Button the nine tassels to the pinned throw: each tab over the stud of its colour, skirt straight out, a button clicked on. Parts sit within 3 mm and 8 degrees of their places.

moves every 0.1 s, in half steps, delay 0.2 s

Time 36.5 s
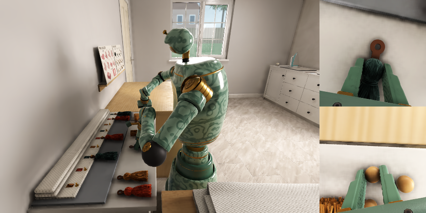C523 R467643562490594533596500530022e508575605 L467642441466594500499500600029e497598370

R488448496500490500500 L490448510
R466454493500478500500 L471456523
R444468488500462500500 L452470538
R423484481500446500500 L436486553
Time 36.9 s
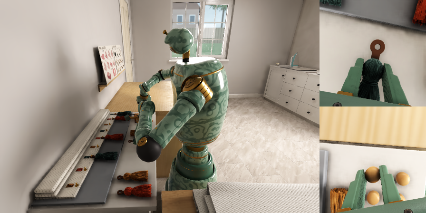C523 R466634561488594532594500535022e508571606 L465633443466594500499500600029e492594371

R411494478500436500500 L425496563500498502500e463506569
R403498476498432502500 L419500567e467508577
R403500476498432502500 L419500567e471506577
R403500476500430502500 L419498567
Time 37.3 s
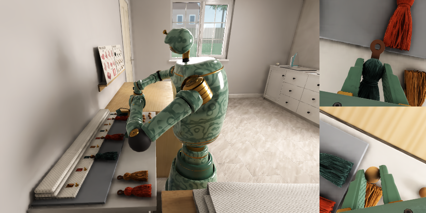C523 R446630557476594523567499574022e501573602 L448630456466594499498501600029e481592387

R403498476500430502500 L419498567502498502500
R407498476498434502500 L421500565
R417500479498440502500 L430502559
R435502483498452502500 L444506546
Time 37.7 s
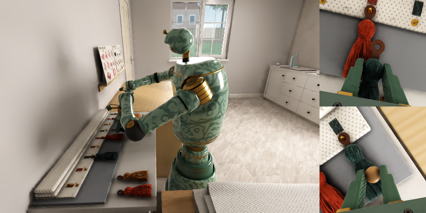C523 R425630552468594508523499597022e495576597 L431630470467594498497501600029e475591404

R454502488498466502500 L463510531
R478502493500482502500 L481506515
R494500498 L494502504500498502500
hold
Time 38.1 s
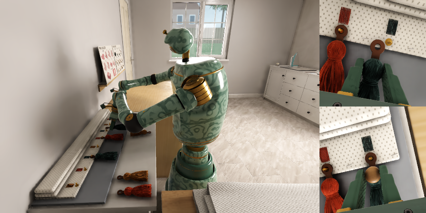C523 R415631549467594499497500600022e491578594 L422632478466594499497500600029e473589413

L502500500500500500500
hold
hold
R488502500 L494502512
R476506499 L487508523
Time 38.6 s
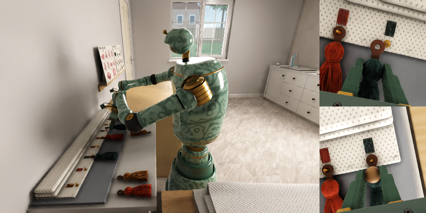C523 R414631549466594499496500600022e491578593 L422632478466594499496500600029e473589414

R476510499 L487512525
R482512501 L491514518
R490512500 L496516510
R498514500 L498520504
